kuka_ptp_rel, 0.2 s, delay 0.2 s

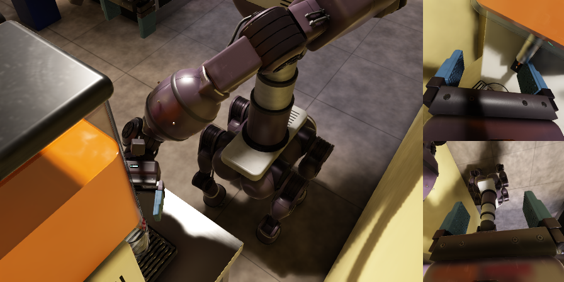R joints 91 60 -62 109 -73 100 -109, 505 -145 1330, 0 0 -100, 0 -100 0, 94. L joints 101 11 -131 63 -133 80 -46, 770 75 1127, 81 57 -14, 58 -81 0, 94. Torso joints 336. Camera 948 405 1788, -50 -37 -79, -60 80 1

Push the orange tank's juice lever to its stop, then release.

R: PTP_REL {A1 -0.10, A2 0.00, A3 -0.04, A4 -0.22, A5 -0.07, A6 -0.01, A7 -0.25}
L: PTP_REL {A1 -0.62, A2 -0.56, A3 0.03, A4 -2.10, A5 0.10, A6 -0.85, A7 -1.06}
